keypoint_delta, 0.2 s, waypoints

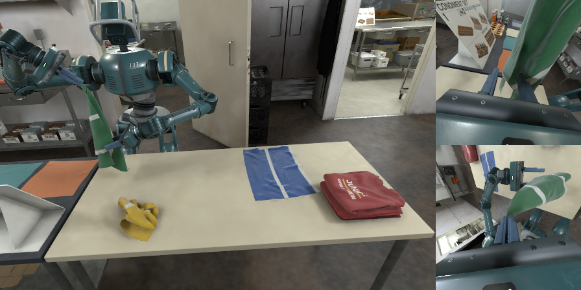R -516 253 869, 68 71 20, -68 71 -21, 2. L -455 498 833, -94 34 -3, -3 0 100, 40. Base. Camera 1524, -3 53 85, 100 5 0

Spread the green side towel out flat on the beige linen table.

R500500500503497501497503499 L501500500500500487500500513 B500500500
